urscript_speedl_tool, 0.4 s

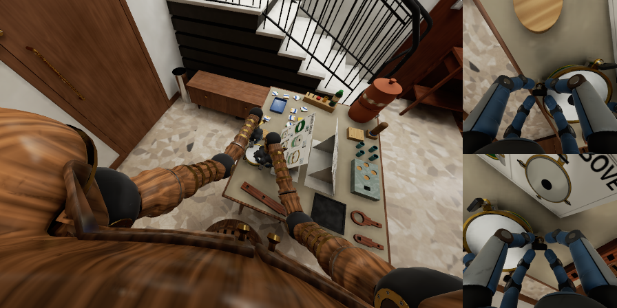R 216 942 474, 0 100 1, -51 1 -86, 35, tips 0 -28 179, 28 0 179, 1 27 179, -28 0 179. L 144 941 653, 1 100 1, 100 -1 -4, 36, tips 0 28 178, 28 0 179, 0 -28 178, -28 0 179. Base. Camera 1018, 0 86 50, 100 0 0

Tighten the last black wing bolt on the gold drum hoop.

speedl(in_tool([0.003, 0.000, -0.003, -0.01, 0.02, 0.14]), a=5) # right
rq_move(222) # right
set_thumb([0.000, 0.015, 0.000]) # right
set_index([-0.018, 0.000, 0.001]) # right
set_middle([-0.003, -0.014, 0.000]) # right
set_ring([0.018, 0.001, 0.001]) # right
speedl(in_tool([0.000, 0.001, -0.003, 0.02, -0.01, 0.10]), a=5) # left
rq_move(220) # left
set_thumb([0.000, -0.012, 0.000]) # left
set_index([-0.015, 0.000, -0.001]) # left
set_middle([-0.001, 0.015, 0.001]) # left
set_ring([0.015, -0.002, 0.000]) # left
set_base([0.000, 0.000, 0.000])
